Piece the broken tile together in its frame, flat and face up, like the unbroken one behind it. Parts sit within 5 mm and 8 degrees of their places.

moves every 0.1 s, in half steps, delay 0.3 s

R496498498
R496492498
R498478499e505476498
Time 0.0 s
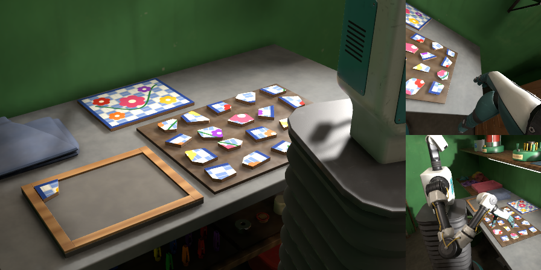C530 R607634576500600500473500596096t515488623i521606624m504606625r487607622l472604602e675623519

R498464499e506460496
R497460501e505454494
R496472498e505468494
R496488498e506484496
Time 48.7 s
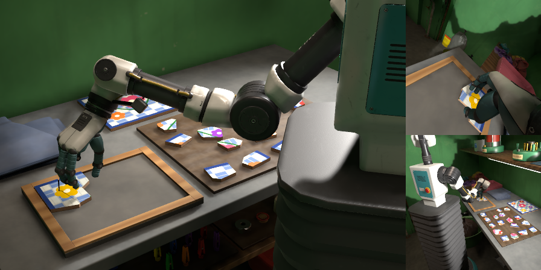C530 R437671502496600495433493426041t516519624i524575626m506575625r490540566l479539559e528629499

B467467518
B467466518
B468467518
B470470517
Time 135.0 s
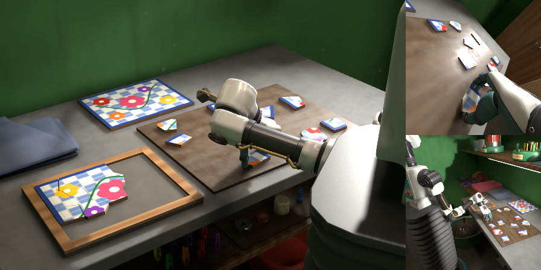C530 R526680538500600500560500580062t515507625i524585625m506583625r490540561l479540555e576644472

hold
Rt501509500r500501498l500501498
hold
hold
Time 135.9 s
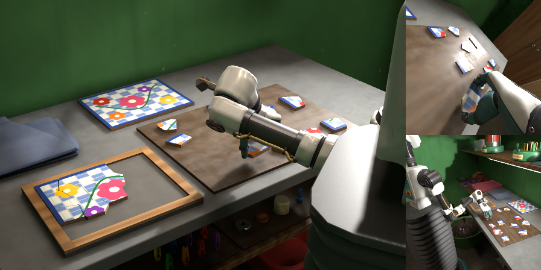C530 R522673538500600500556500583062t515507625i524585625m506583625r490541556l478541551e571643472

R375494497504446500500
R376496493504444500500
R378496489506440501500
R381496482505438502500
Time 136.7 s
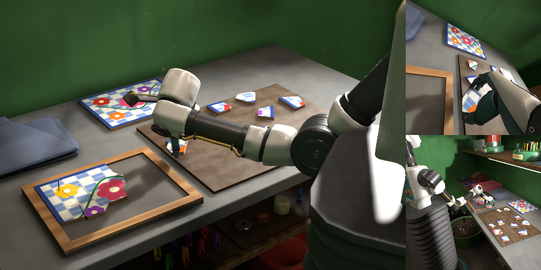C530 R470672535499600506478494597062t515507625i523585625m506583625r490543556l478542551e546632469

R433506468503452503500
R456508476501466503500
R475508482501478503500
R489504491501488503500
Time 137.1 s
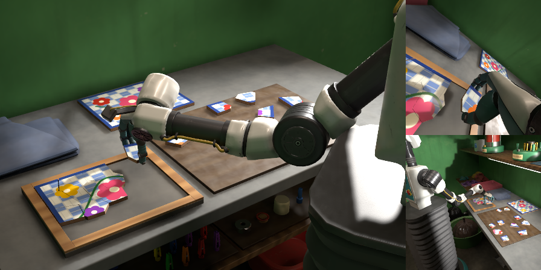C530 R452673530496600507443492582062t515507625i523585625m506583625r490543556l478542551e540626470

hold
hold
hold
R502496496
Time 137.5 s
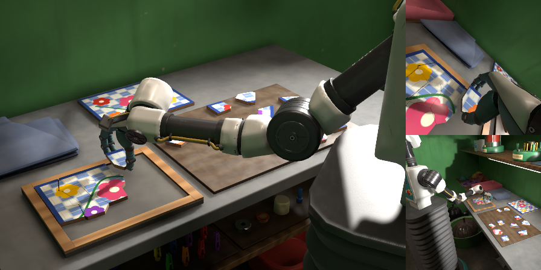C530 R447675527494600507432490573062t515507625i523585625m506583625r490543556l478542551e539626470

hold
R502502496
R502508496502500501500
R502514496
R502514496
R501510498t499509500r500500499
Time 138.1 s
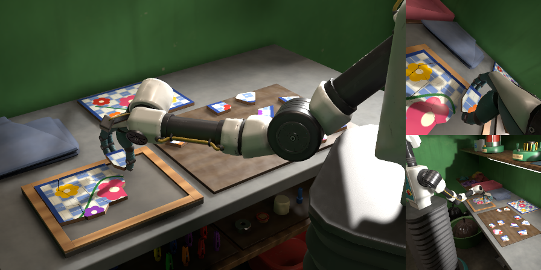C530 R447676527493600507432490573062t515507625i523585625m506583625r490543556l478542551e539626470

R501506498
hold
R499496497
R497496497
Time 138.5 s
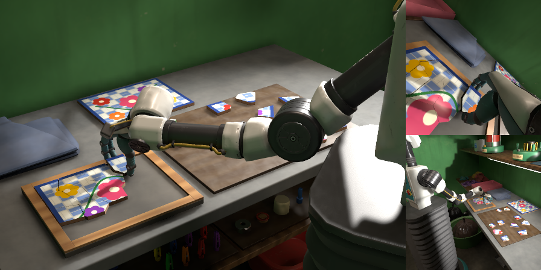C530 R447679527493599508432490573062t514507625i523585625m506583625r490543556l478542551e539626471

R495498496
R497498497
Rt502509500
hold
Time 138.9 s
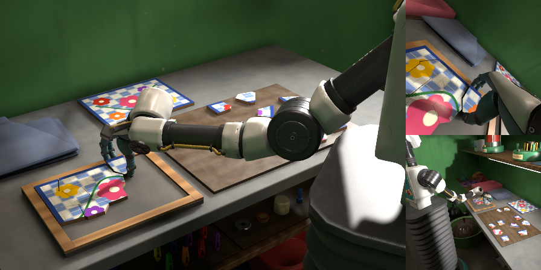C530 R447679527493599508432490573062t514507625i523585625m506583625r490543556l478542551e538625471

hold
hold
Rt501507500i500496500m500497500
Rt500502500i500499500m500499500
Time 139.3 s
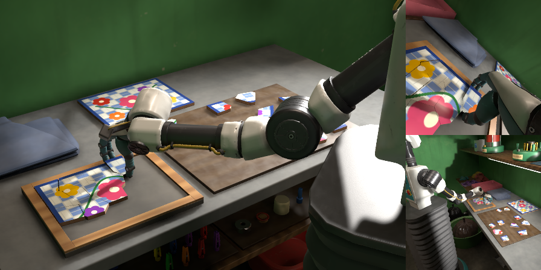C530 R446680527493599508432490573062t514507625i523585625m506583625r490543556l478542551e538625471

R501498498t500499500i500501500m500501500
Rt500497500i500503500m500503500
Rt500496500i500504500m500504500
hold
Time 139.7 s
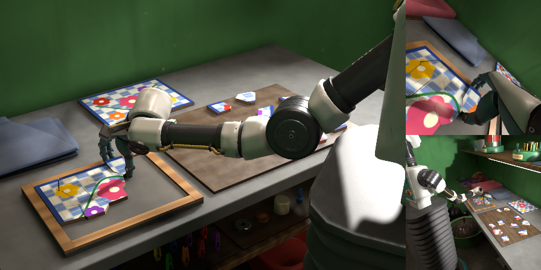C530 R446680527493599508432490573064t514506625i524586625m506583625r490543556l478542551e538625471

Rt500497500
Rt500497500
Rt500497500
Rt500497500
hold
R502494496
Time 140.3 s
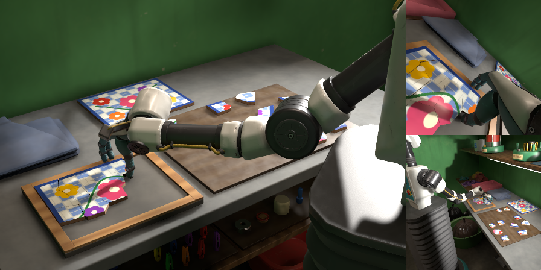C530 R446680527493599508432490573072t514502625i524590625m506587625r490543556l478542551e538625471

R502490496t500498500
R501478498t500499500i500501500m500503500r500500501l500500501
R501468498500500500500t500502500r500498504l500499504
R499460497494500495500t501503500m500503500r500499504l501497504
R498458499489500491500r500498506l500499504
R497468501
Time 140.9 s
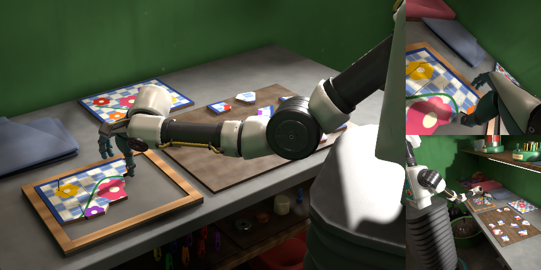C530 R446676527494600507432491573074t514501625i524590625m506590625r490542558l478541553e538625470

R501488498497498497500r500500504l500500502
Rr500500502
R501494498500500500500r500500502l500500502
Rr500500502l500500502
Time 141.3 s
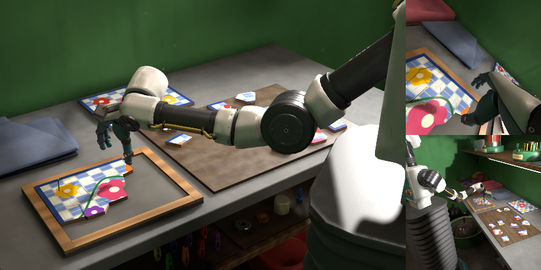C530 R446671527498600502432497573073t515503625i524591625m506591625r490541564l478540556e536623472

R512494503500496500500t500501500i500499500m500499500l501499502
R530492511500486500500t500505500i500497500m500496500r500500499l501500500
R558490526500472500500t500501500i500499500m500499500r500499500l501500501
R588490539498458499500t500505500i500497500m500497500r500500499l500500499
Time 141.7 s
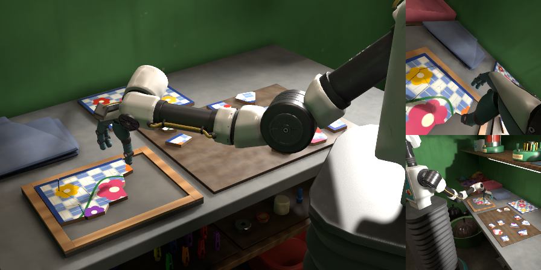C530 R447671527498600502431497572072t515503625i524590625m506591625r490541566l478539558e536623472

R607492550498450499500t500498500i500501500m500501500r500500501l500500501
R612494554500446500500
R614496553501442498500i500501500
R612496552499444497500
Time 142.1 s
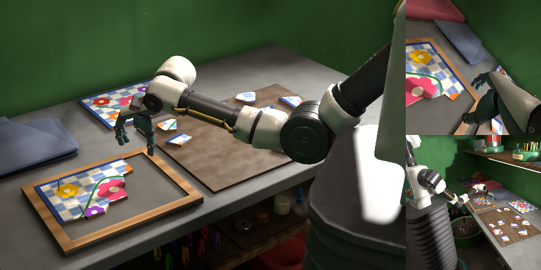C530 R466670537497600501412497547067t515506625i524588625m506588625r490540565l479539559e551633479

R612498552499444497500
R611500551498446499500
R614500553498444499500
R615502556498446499500
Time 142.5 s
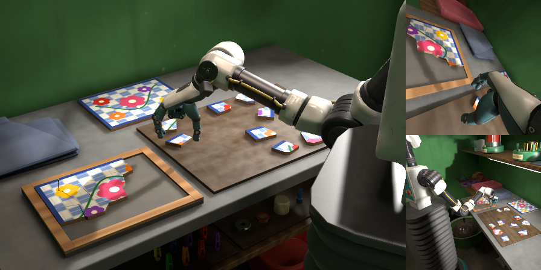C530 R489670548498600501400498508070t515504625i524589625m506589625r490540566l479539559e574636498

R617504557499444497500
R617506557499444497500
R606506552498450499500
R588506544498458499500
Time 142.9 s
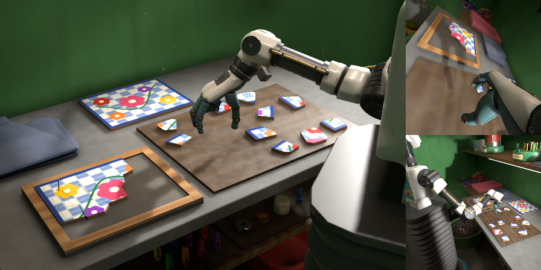C530 R513671560499600500405500467070t515504625i524589625m506589625r490540566l479539559e595625517

R565506531500468500500
R542506519500480500500
R523504508501490498500
R508502501501496498500
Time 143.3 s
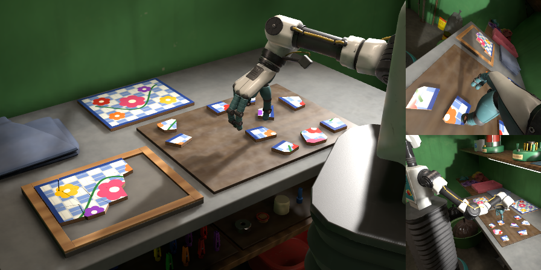C530 R529673568499600500417499444070t515504625i524589625m506589625r490540566l479539559e601616526

hold
hold
hold
R502518496
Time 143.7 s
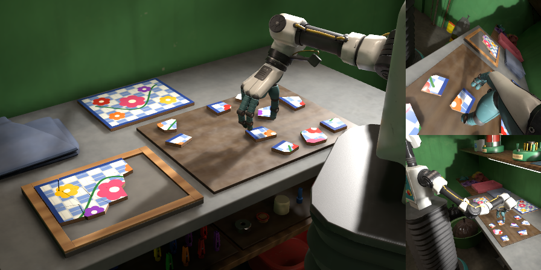C530 R532674570500600500420500440070t515504625i524589625m506589625r490540566l479539559e600615526

R502538496
R500538496
R499524497
hold
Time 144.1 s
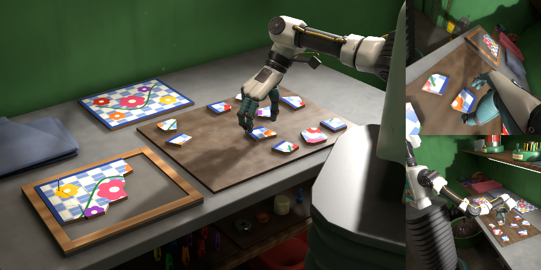C530 R532679569500600500420500440070t515504625i524589625m506589625r490540566l479539559e598617525

hold
R502496496
hold
hold
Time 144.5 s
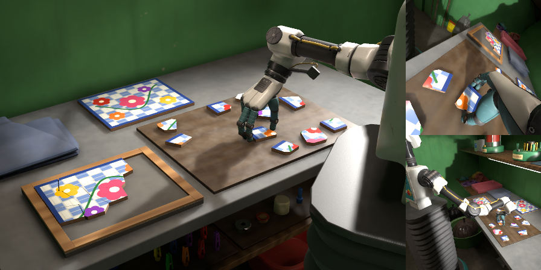C530 R532682569500600500420500440070t515504625i524589625m506589625r490540566l479539559e596618524

R499496497
Rt500504500i500494500m500494500
Rt500510500i500488500m500488500
Ri500488500m500488500
Rt500510500i500494500m500494500
Rt500498500i500499500m500501500
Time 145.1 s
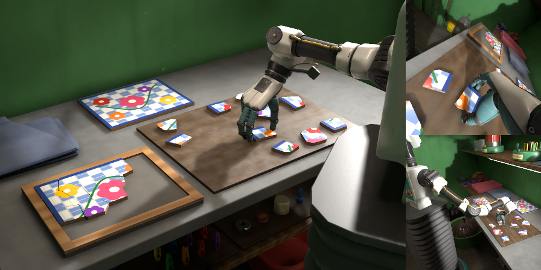C530 R532682569500600500420500440060t515508625i524583626m506583625r490540566l479539559e596618524

Rt501503500i500498500m500499500r500500499
Rt501507499i499496499m500496499r500500497l500500497
Rl501500497
Rt501509499i499495499m500496499r500500497
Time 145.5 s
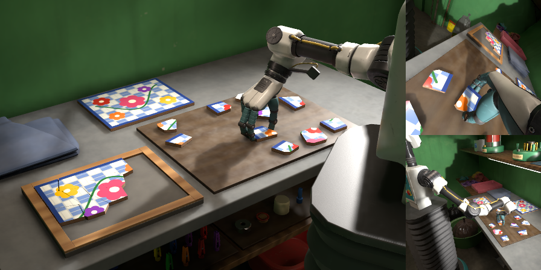C530 R532682569500600500420500440056t515509625i524581626m506579625r490540565l479539559e596618524

R501492498i500494500m500495500r500500497l501501498
R501486498t500509500l500500498
R501476498m500495499r500500497l500500498
R499468497r500500497l500500498
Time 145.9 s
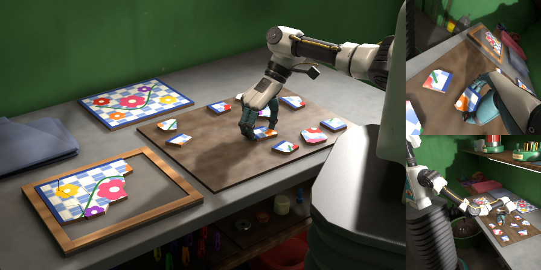C530 R532682570500600500420500440054t515510624i524580625m506578625r490540561l479540556e596618524

R501464498
R502466496m500497499r500501498l500501498
R500476496
R499488497
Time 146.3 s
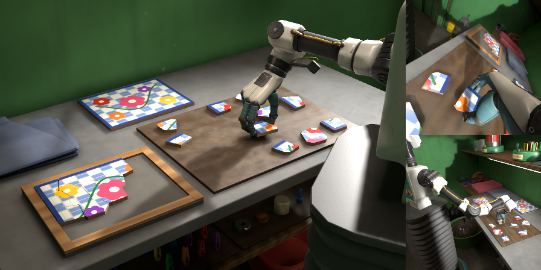C530 R532676570500600500420500440054t515509625i524580625m506577625r491540559l479540553e599616526

Rt501510499m500496499r499501498l500501499
hold
hold
R479490488500512500500r500502499
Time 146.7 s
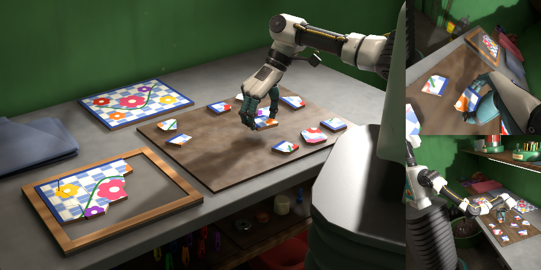C530 R532674569500600500420500440054t515509625i524580626m506577625r490541557l478541552e600615526

R455484478499526502500
R429484464499540502500
R408488455499550502500
R396492449500558504500
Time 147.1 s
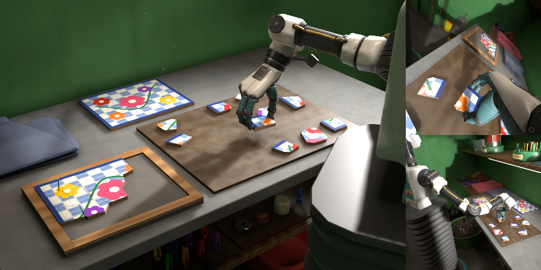C530 R526673567499600500413499451054t515509624i524580626m506577625r490543556l478542551e601616525

R394494448500560504500
R393494450500558504500
R397494452500556504500
R400496453503556503500
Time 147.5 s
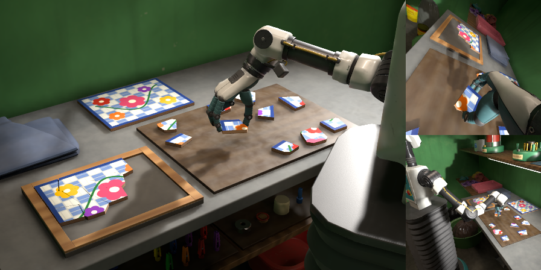C530 R507672558497600500401497484054t515509624i524580626m506577625r490543556l478542551e595627515

R404498455503554503500
R405500453503554503500
R407502454502554501500
R405504453502554501500
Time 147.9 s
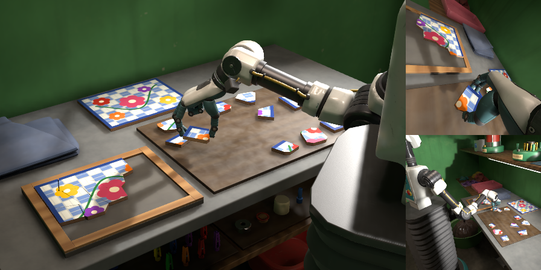C530 R486672549495600501403494524054t515509624i524580626m506577625r490543556l478542551e575637497

R407504454504552502500
R421506461504544502500
R438506468504534502500
R460506478504524502500
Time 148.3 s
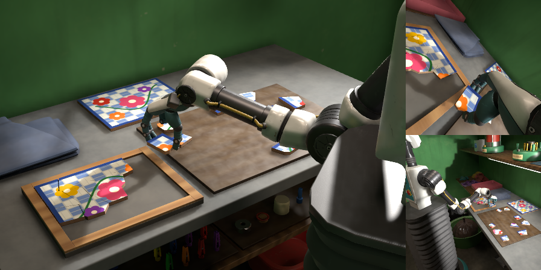C530 R464673538494600504422493562054t515509624i524580626m506577625r490543556l478542551e555635479

R476504485502514501500
R490502493500506500500
hold
hold
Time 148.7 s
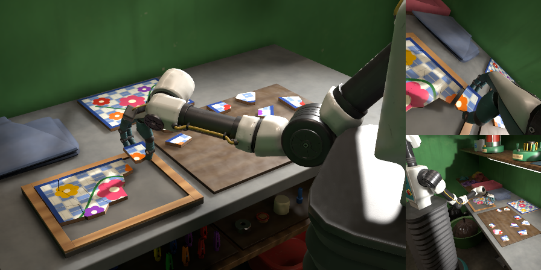C530 R456675535494600506432492573054t515509624i524580626m506577625r490543556l478542551e545630474

R502496496502500501500
hold
hold
R503502499
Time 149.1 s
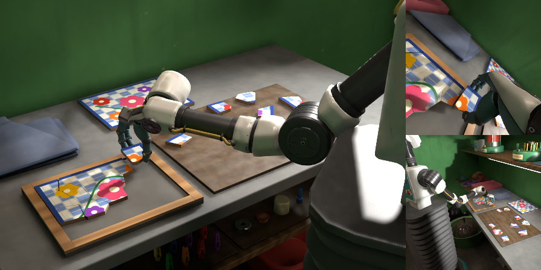C530 R456675535494600507433491573054t515509624i524580626m506577625r490543556l478542551e545630474

R504510500
R504514500
R503514499
R501512498
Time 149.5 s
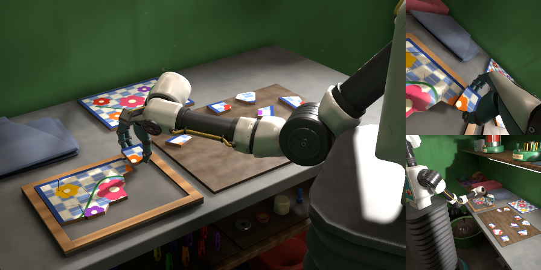C530 R456677535494600507433491573054t515509624i524580626m506577625r490543556l478542551e545630474

R502508496
R499500497
hold
hold
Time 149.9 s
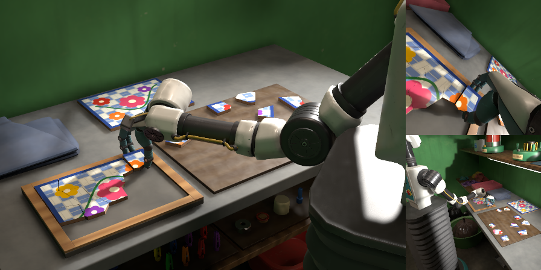C530 R456680535494600507433491573054t515509624i524580626m506577625r490543556l478542551e545630474

hold
hold
hold
R502496496
hold
R503496497
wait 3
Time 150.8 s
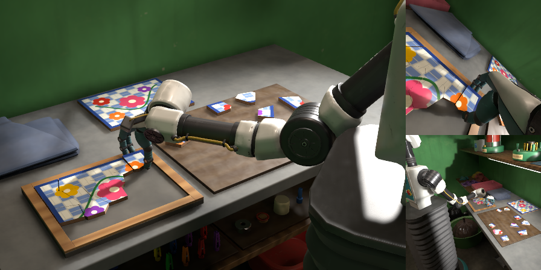C530 R456680535494600507433491573054t515509624i524580626m506577625r490543556l478542551e545630474

Rt500505500i500497500m500498500
R499496497t499500500i500499500m500499500
Rt500498500i500502500m500502500
Rt500496500i500504500m500504500
Rt501495500i500508500m500510500r500499502l500499501
Rt500498500i500506500m500508500r500496504l500500503
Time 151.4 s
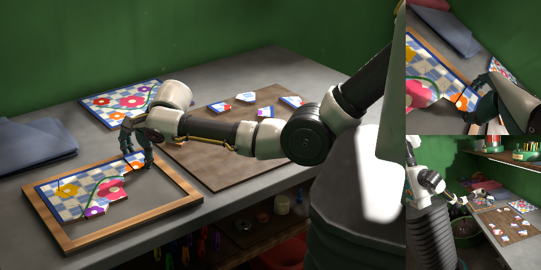C530 R456680535494600507433491573056t515508624i524580626m506578625r490543556l478542551e545630474

Rt500501500r500499505l500499503
Rr500499503l501497504
Rr500501504l501498505
Rr500500504
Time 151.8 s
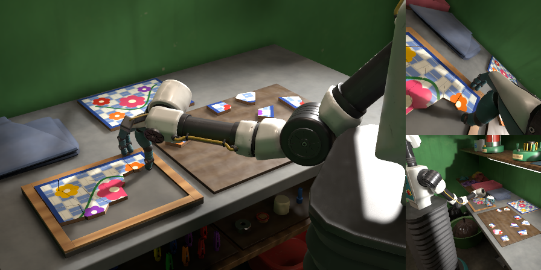C530 R456680535494600507433491573068t515505624i524588626m507587625r490541559l478541554e545630474

R501494498
R501492498r500500502l500500502
R501484498
R502474496r500499501
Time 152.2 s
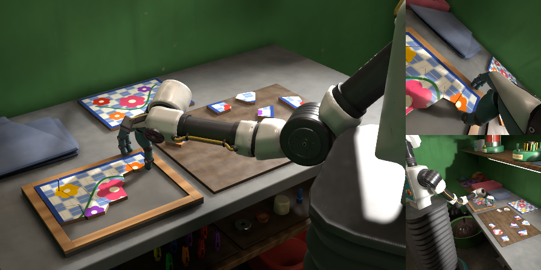C530 R456680535494600507433491573067t515506624i524588626m507587625r490541564l479539558e545630474

R502464496496500498500r500499501
R501458498492500494500
R498462499491500491500
R498480499
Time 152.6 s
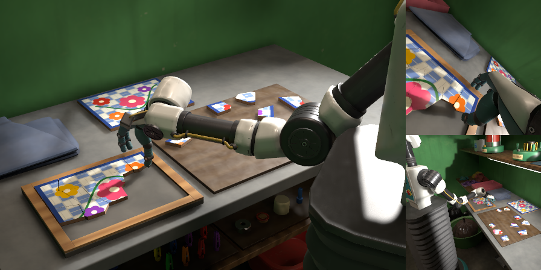C530 R456676535494600507433491573067t515506624i524588626m507587625r490541565l478539560e545630474

hold
hold
hold
R528492506500488500500t500503500m500499500
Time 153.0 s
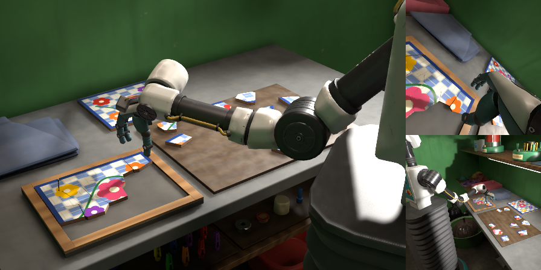C530 R456671535498600502432498574067t515506624i524588626m507587625r490540566l478539560e543628476

R555488518500474500500t500507500i499498500m500497500r500500499l501500498
R593490533498458499500t500502500i499500500m500499500r500500501l501500500
R617490541498446499500t500506500i500497500m500497500r500500499l500500499
R631492545500440500500t500501500i501500500m500499500r500500501l500500501
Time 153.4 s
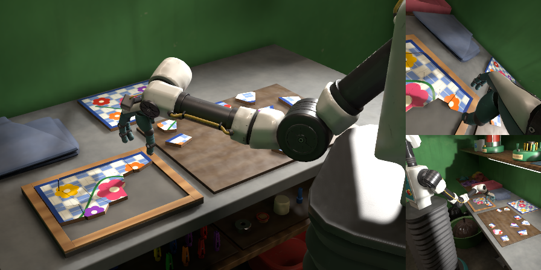C530 R463670538498600501424498565061t515510624i524587626m507586625r490540565l479539559e548631477

R634494544500440500500t500505500i500498500m500497500r500500499l500500499
R630496543498446499500t500497500i500498500m499500500r500500501l500500501
R632496543498448499500m499500500
R629496544498450499500m500501500
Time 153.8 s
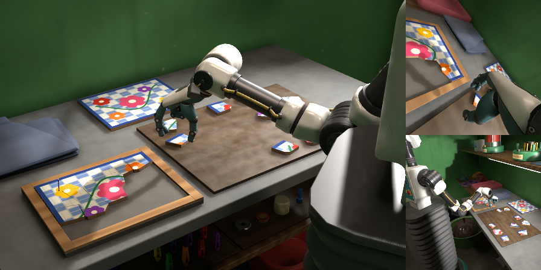C530 R487669546498600501406498533057t515513624i524586626m507584625r490540566l479539559e574638494

R631498545499454497500
R631498545498458499500
R627500544498460499500
R626500545498464499500
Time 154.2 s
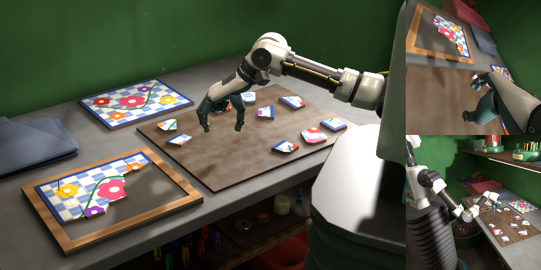C530 R517670557499600501400499494059t515510624i524584626m506584625r490540566l479539560e606625516

R625500545498468499500
R624500546500470500500
R626502547501472498500
R625502545501474498500
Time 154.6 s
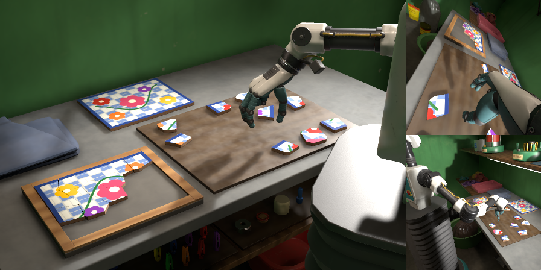C530 R544671566499600500405499468060t515510624i524584626m506584625r490540566l479539560e625598530

R627502544498476499500
R611504536498480499500
R593506528500484500500
R564506518500490500500
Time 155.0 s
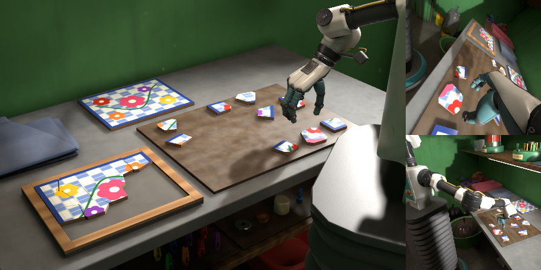C530 R569672577499600500413499452060t515510624i524584626m506584625r490540566l479539560e627581535

R542506510499494497500
R519502502
R506498496
hold
